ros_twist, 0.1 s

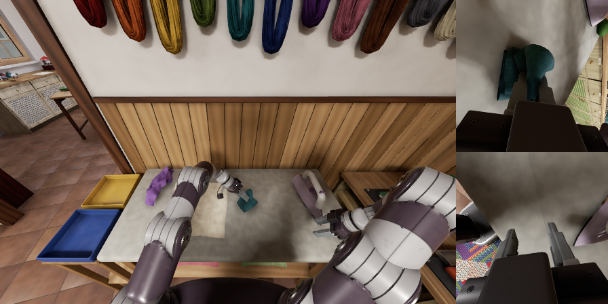R 348 -383 962, 23 45 -86, 89 -46 -1, 50. L 530 -93 906, -25 -69 -68, -59 -45 67, 18. Base. Camera 51 -2 1621, 77 0 -63, 0 -100 0

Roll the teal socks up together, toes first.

right_twist: {linear: {x: 0.000, y: 0.000, z: 0.000}, angular: {x: 0.00, y: 0.00, z: 0.00}}
right_gripper: {position: 0.050}
left_twist: {linear: {x: 0.027, y: 0.023, z: -0.027}, angular: {x: -0.34, y: 0.44, z: -0.10}}
left_gripper: {position: 0.016}
cmd_vel: {linear: {x: 0.000, y: 0.000}, angular: {z: 0.00}}
